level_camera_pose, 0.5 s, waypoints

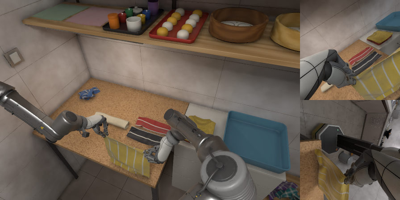R -54 769 441, -78 52 35, -17 37 -91, 0, tips 17 43 136, 26 54 136, 8 49 134, -11 46 60. L -269 748 546, 13 99 -2, -52 6 -85, 0, tips 17 -42 136, 26 -53 135, 8 -52 135, -11 -46 60. Base. Camera 1806, -4 69 72, 100 5 0
R486692360422552535483537409000t500500500i500500500m500500500r500500500 L433687387513599498448506415000t500500500i500500500m500500500r500500500 B500500500

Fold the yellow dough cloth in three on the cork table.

R491698371423554535487541410000t503523492i497489496m498494496r500499501 L437694395511599495448501414000t503476491i497510496m498508496
